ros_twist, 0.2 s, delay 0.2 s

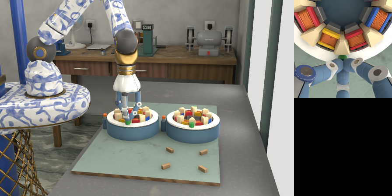R 391 -237 99, 0 0 -100, 75 -66 0, 0, tips 0 -8 147, 6 4 147, -6 4 147. Base. Camera 421 -1359 528, 3 95 -31, 100 -4 -1

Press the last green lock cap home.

twist: {linear: {x: 0.000, y: -0.002, z: -0.025}, angular: {x: 0.00, y: 0.00, z: 0.00}}
gripper: {position: 0.000}
thumb: {thumb_x: 0.000, thumb_y: 0.008, thumb_z: -0.003}
index: {index_x: -0.008, index_y: -0.005, index_z: -0.005}
middle: {middle_x: 0.010, middle_y: -0.004, middle_z: -0.004}
cmd_vel: {linear: {x: 0.000, y: 0.000}, angular: {z: 0.00}}
